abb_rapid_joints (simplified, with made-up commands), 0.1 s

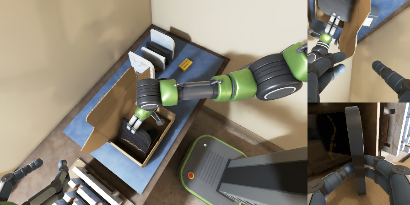R joints -36 20 71 -9 -89 -45, 536 146 163, 20 56 -81, 4 82 58, 10, tips 0 -14 144, 12 13 146, -12 14 146. L joints 37 17 106 49 -82 -164, 579 364 419, 30 -72 -63, 93 38 1, 43, tips 0 31 145, 12 -30 147, -12 -30 147. Torso joints 829. Base. Camera 358 244 795, 24 -33 -91, -85 -52 -4
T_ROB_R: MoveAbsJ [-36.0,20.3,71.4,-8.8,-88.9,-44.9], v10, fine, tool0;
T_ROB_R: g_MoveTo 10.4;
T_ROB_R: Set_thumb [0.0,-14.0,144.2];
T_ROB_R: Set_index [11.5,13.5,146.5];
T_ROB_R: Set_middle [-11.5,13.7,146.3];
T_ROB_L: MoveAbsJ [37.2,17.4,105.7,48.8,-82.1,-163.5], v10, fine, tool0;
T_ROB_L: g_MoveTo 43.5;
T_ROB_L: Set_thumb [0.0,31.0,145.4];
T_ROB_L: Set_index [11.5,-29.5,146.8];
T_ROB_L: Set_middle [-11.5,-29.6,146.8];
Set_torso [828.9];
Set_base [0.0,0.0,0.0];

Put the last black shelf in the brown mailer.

T_ROB_R: MoveAbsJ [-35.1,19.1,72.1,-8.5,-88.0,-45.7], v50, fine, tool0;
T_ROB_R: g_MoveTo 0.0;
T_ROB_R: Set_thumb [0.0,-15.0,144.2];
T_ROB_R: Set_index [11.5,14.5,146.5];
T_ROB_R: Set_middle [-11.5,14.7,146.3];
T_ROB_L: g_MoveTo 44.1;
T_ROB_L: Set_thumb [0.0,30.6,145.4];
T_ROB_L: Set_index [11.5,-29.9,146.9];
T_ROB_L: Set_middle [-11.5,-29.9,146.9];
Set_base [-0.1,-0.1,0.0];
